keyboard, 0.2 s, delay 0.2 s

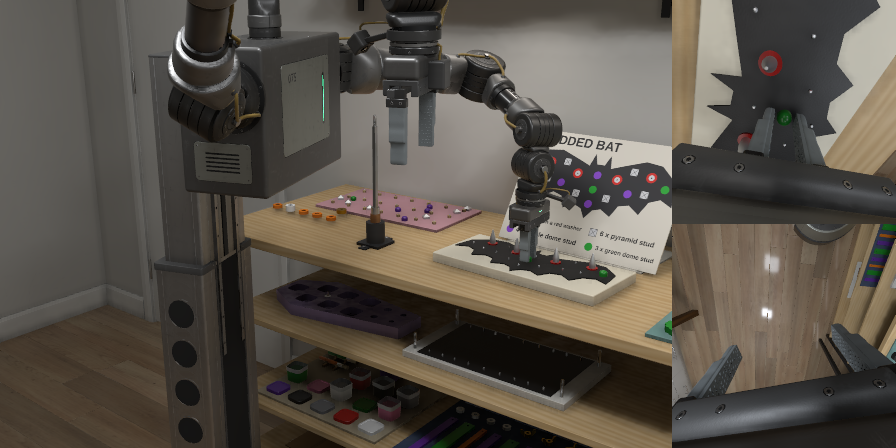R 98 229 1095, 0 100 0, 38 0 92, 110. L 424 633 1806, 0 100 0, -61 0 -79, 24. Base. Camera 679, -1 29 96, 100 2 0

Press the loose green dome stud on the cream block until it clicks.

L> a1 r2 s2
